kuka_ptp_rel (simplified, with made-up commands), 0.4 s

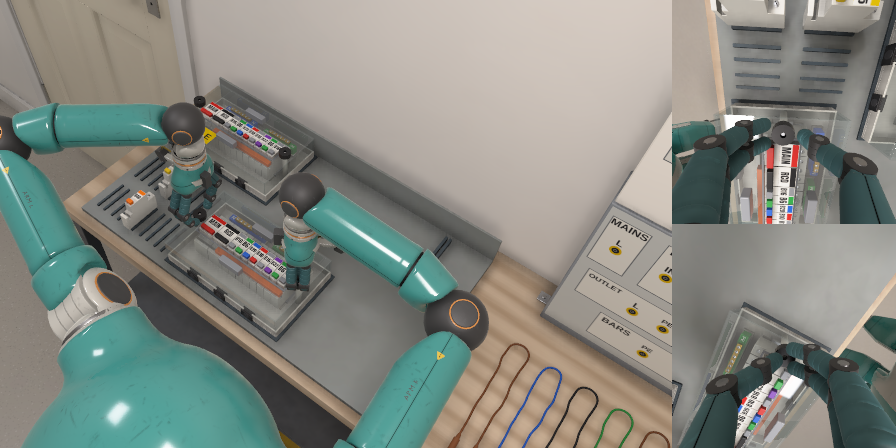R joints 126 27 -66 96 99 -99 -118, 400 91 112, 0 0 -100, -81 -58 0, 3, tips 0 -10 145, 12 10 147, -12 11 146. L joints 72 108 -28 126 -69 92 50, 381 343 102, -1 0 -100, 100 7 -1, 28, tips 0 23 145, 12 -22 147, -12 -22 146. Torso joints 356. Base. Camera -75 -328 1126, 48 35 -80, 65 -76 6

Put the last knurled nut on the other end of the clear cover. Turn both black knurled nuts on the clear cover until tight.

R: PTP_REL {A1 2.40, A2 0.82, A3 -2.94, A4 0.00, A5 2.03, A6 2.70, A7 49.73}
R: GRIP(4.8)
R: SET_thumb({thumb_x 0.0, thumb_y -1.1, thumb_z 1.0})
R: SET_middle({middle_x 0.0, middle_y -1.2, middle_z -0.1})
L: PTP_REL {A1 0.05, A2 -0.05, A3 0.03, A4 -0.10, A5 0.01, A6 0.10, A7 -0.04}
L: GRIP(27.7)
